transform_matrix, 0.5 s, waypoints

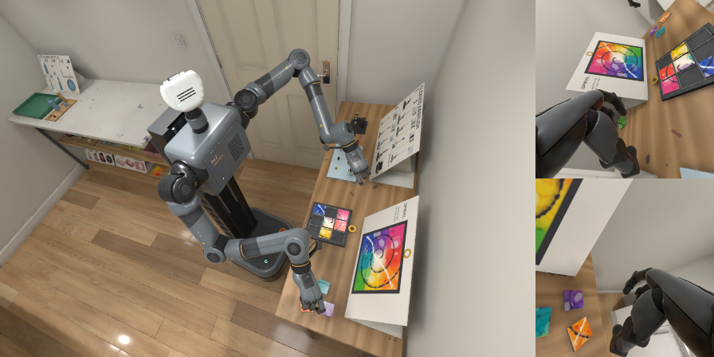R 588 -294 137, -6 -33 -94, 80 -57 15, 37, tips 17 10 114, 27 82 115, 6 44 75, -13 40 67. L 573 265 138, 29 16 -94, -65 75 -7, 36, tips 17 -10 114, 27 -82 115, 6 -44 75, -13 -41 66. Base. Camera 709 -417 1120, -42 42 -81, 85 49 -19
right matrix: 0.591 0.805 -0.056 0.588 0.750 -0.574 -0.328 -0.294 -0.296 0.152 -0.943 0.137; gripper: 0.037; thumb: 0.017 0.010 0.114; index: 0.027 0.082 0.115; middle: 0.006 0.044 0.075; ring: -0.013 0.040 0.067
left matrix: -0.699 -0.652 0.293 0.573 -0.636 0.755 0.163 0.265 -0.328 -0.073 -0.942 0.138; gripper: 0.036; thumb: 0.017 -0.010 0.114; index: 0.027 -0.082 0.115; middle: 0.006 -0.044 0.075; ring: -0.013 -0.041 0.066
base: 0.000 0.000 0.000

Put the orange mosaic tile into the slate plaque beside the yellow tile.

right matrix: 0.862 0.356 -0.359 0.563 0.300 -0.932 -0.205 -0.290 -0.408 0.069 -0.910 0.032; gripper: 0.036; index: 0.027 0.083 0.115; ring: -0.013 0.040 0.066
left matrix: -0.699 -0.652 0.293 0.573 -0.636 0.755 0.162 0.265 -0.327 -0.073 -0.942 0.138; thumb: 0.017 -0.011 0.113; index: 0.027 -0.082 0.114; middle: 0.006 -0.044 0.074
